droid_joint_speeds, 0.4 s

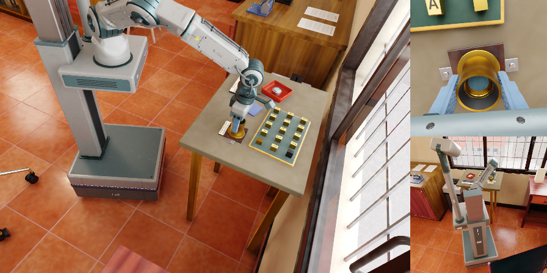R joints 54 58 41 76 -39 61 -160, 588 -322 846, -1 0 -100, -47 -88 0, 50. Torso joints 489. Base. Camera 417 -1014 1516, 6 68 -73, 100 2 9

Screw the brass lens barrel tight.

[-0.07, -0.05, -0.15, 0.00, 0.15, -0.06, 0.94, 0.64, 0.004, 0.000, 0.000, 0.000]
